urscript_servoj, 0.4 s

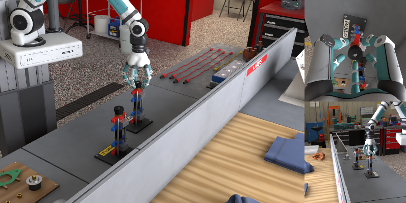R joints -38 30 108 0 42 65, 457 312 1042, 0 1 -100, 89 -46 0, 60, tips 0 -38 146, 36 -12 147, 22 30 147, -22 30 146, -36 -11 147. Torso joints 812. Camera 1576 -612 1670, -66 60 -44, 65 75 5
servoj([-0.6678, 0.5203, 1.8912, 0.0055, 0.7303, 1.1366])
rq_move(159)
set_thumb([0.000, -0.038, 0.146])
set_index([0.036, -0.012, 0.147])
set_middle([0.022, 0.030, 0.147])
set_ring([-0.022, 0.030, 0.146])
set_little([-0.036, -0.011, 0.147])
set_torso([0.812])

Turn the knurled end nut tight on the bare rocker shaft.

servoj([-0.6680, 0.4873, 1.8985, 0.0054, 0.7558, 1.1367])
rq_move(158)
set_thumb([0.000, -0.037, 0.147])
set_index([0.037, -0.012, 0.146])
set_middle([0.023, 0.031, 0.146])
set_ring([-0.022, 0.030, 0.147])
set_little([-0.036, -0.012, 0.147])
